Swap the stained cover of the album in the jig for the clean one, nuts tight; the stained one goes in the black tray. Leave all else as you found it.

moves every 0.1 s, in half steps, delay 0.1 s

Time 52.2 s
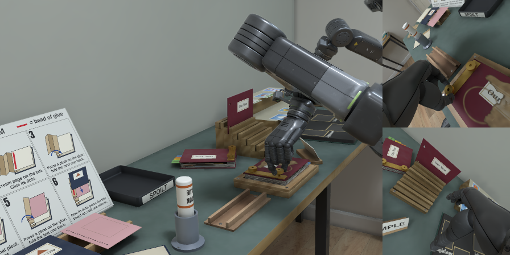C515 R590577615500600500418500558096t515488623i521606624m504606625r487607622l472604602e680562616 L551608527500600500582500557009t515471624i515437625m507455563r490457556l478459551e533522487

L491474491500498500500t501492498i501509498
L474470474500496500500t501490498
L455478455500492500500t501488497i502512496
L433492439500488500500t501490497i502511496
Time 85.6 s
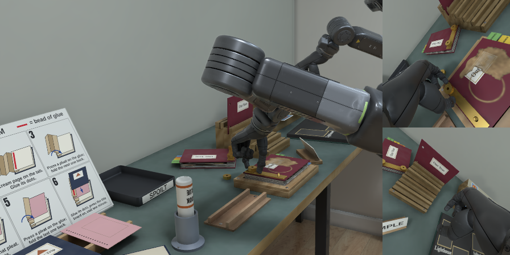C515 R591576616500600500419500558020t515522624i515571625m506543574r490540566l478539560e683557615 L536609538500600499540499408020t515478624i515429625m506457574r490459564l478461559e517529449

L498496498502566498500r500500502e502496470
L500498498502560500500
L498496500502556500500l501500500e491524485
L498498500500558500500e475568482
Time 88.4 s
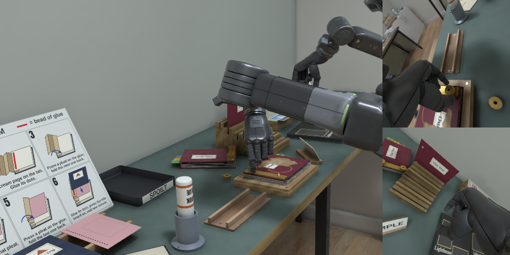C515 R591576616500600500419500558020t515522624i515571625m506543574r490540566l478539560e683557615 L536609538500600500499500600013t515473624i516434625m506457574r491459566l479461559e526545491

L500498498502426500500t501493498i501506498e489512489
L500498496502408500500t502477493i503521493m500500497r500500498l500500498
L500498496500396500500t504465485i506532485r500500497e475512462
L500498498500394500500t505462482i507536481m500500497l500500497e472506450
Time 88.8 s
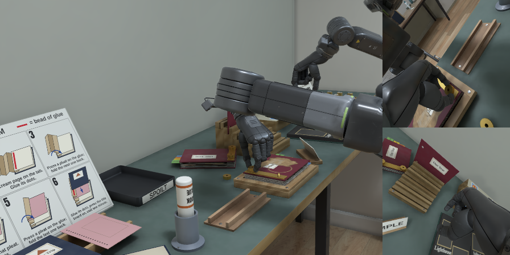C515 R591576616500600500419500558020t515522624i515571625m506543574r490540566l478539560e683557615 L536609538500600500438500579008t514470624i516438624m506457572r491459564l479461558e522547486

L500496498500392500500t506463483i507534482m500500497r499500497e469500434
L500496498502392500500t506466485i507532484m500500497r499500497l501499498e468494420
L500498496502392500500t505470487i505528487m500500497r500500497l501499498
L500498496502392500500t504474490i504524490m500500497r500499497l500499498e475486408
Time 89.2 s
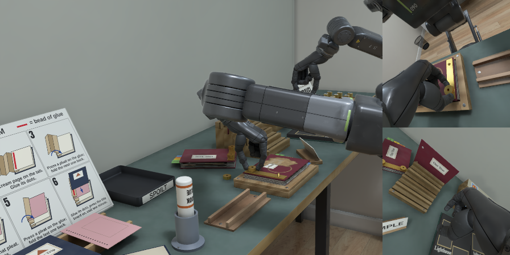C515 R591576616500600500419500558020t515522624i515571625m506543574r490540566l478539560e683557615 L536609539500600499400500510007t514470624i516438624m506456568r490459560l479460555e515547470

L500496498502392500500t504479493i503520493m500500497l500500498
L502496496500392500500t507481494i497518493m500500497r500499497l500500498e494466412
L502496494502392500500t512477492i495522490m500500497l500499498e506444421
L502498496502394502500t510479493i501520492m500499498r500499498
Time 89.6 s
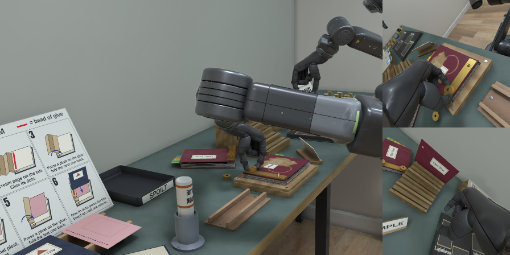C515 R591576616500600500419500558020t515522624i515571625m506543574r490540566l478539560e683557615 L536609539500600499425500434008t514470624i516438625m506456564r490458557l478459552e513539451

L502498498502408502500t506483495i502516495l500499499
L502498496502442500500t503487496i502513496m500499499r499499499e530430496
L502498498500466500500t501488497i501511497
L502498498500476500500t500490497i501510497
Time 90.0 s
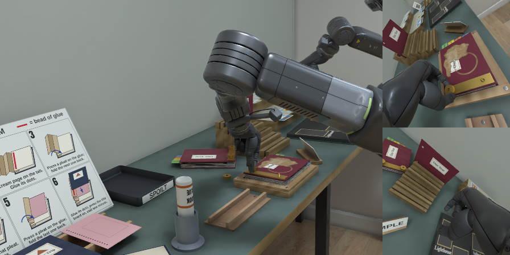C515 R591576616500600500419500558020t515522624i515571625m506543574r490540566l478539560e683557615 L536609539501600500465500406009t517470624i515437625m506455563r490457556l478458551e519524449

L502498498500478502500t501488497i502512496
L502498496500478502500
L502498496500476500500t501486496i502513496
L500498496500476500500t501485495i502515495
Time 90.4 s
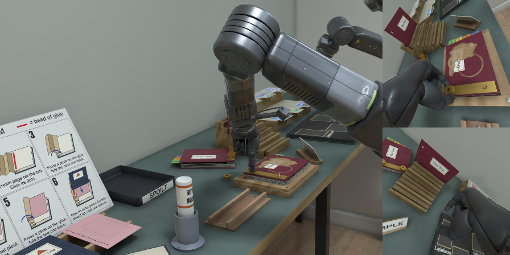C515 R591576616500600500419500558020t515522624i515571625m506543574r490540566l478539560e683557614 L536609539500600500482500402009t516470624i515437625m506455562r489457556l478458551e525514453

L500498496500476502500e530464524
L500498496500476502500e517482513
L500498496500476500500t502484495i503517494e511490507
L500498498500474498500t501483495i503518494e509492507
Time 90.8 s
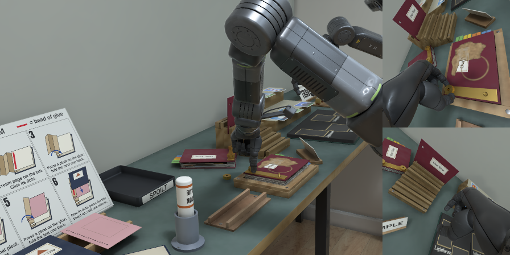C515 R591576616500600500419500558020t515522624i515571625m506543574r490540566l478539560e683557615 L536609538500600500500500400009t516470624i515437625m506455562r489457556l478458551e530509456

L502498498500474498500t501482494i503519493
L502498498500476500500
L500498498500476500500t502483495e473530482
L500498498500476500500
